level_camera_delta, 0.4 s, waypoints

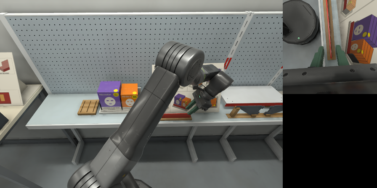R 268 575 493, -47 88 -1, -2 0 100, 29. Base. Head -36 42. Camera 653, 0 67 74, 100 0 0

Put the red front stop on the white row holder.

R516521501501500499500 B500500500
